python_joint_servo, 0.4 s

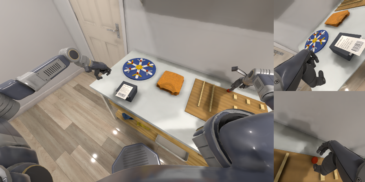R joints 83 82 -97 36 76 -44 25, 375 -808 50, 0 0 -100, 43 -90 0, 38, tips 15 20 124, 24 73 125, 6 73 126, -10 40 66, -21 39 60. L joints 34 87 -88 67 105 -58 -32, 604 107 132, 0 0 -100, -50 86 0, 18, tips 17 -24 106, 17 -70 108, 6 -44 74, -10 -40 66, -21 -39 60. Torso joints 582. Base. Head -12 53. Camera 106 -17 585, 59 -12 -80, -21 -98 0
right.servo_j([1.455, 1.433, -1.696, 0.625, 1.334, -0.775, 0.433])
right.gripper.move(0.038)
right.move_thumb(0.015, 0.020, 0.124)
right.move_index(0.024, 0.073, 0.125)
right.move_middle(0.006, 0.073, 0.126)
right.move_ring(-0.010, 0.040, 0.066)
right.move_little(-0.021, 0.039, 0.060)
left.servo_j([0.595, 1.519, -1.539, 1.175, 1.832, -1.010, -0.556])
left.gripper.move(0.018)
left.move_thumb(0.017, -0.024, 0.106)
left.move_index(0.017, -0.070, 0.108)
left.move_middle(0.006, -0.044, 0.074)
left.move_ring(-0.010, -0.040, 0.066)
left.move_little(-0.021, -0.039, 0.060)
torso.move(0.582)
base.move(0.000, 0.000, 0.000)
head.move(-0.210, 0.926)

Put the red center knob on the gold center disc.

right.servo_j([1.439, 1.391, -1.692, 0.587, 1.319, -0.740, 0.422])
right.gripper.move(0.039)
right.move_middle(0.006, 0.074, 0.126)
right.move_ring(-0.011, 0.040, 0.066)
left.move_thumb(0.017, -0.024, 0.107)
left.move_ring(-0.010, -0.040, 0.065)
